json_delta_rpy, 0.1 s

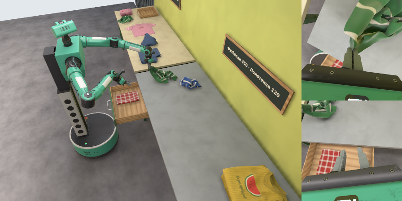R 516 -283 1075, 67 18 -72, 26 -97 -1, 29. L 787 92 951, 0 0 -100, 45 -89 0, 2. Base. Camera 423 -1884 2297, 13 73 -68, 97 -23 -6

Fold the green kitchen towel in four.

{"right": {"position": {"x": 0.0, "y": -0.3, "z": 0.5}}, "left": {"position": {"x": 0.1, "y": 0.0, "z": 0.5}, "grip": 0.00}}
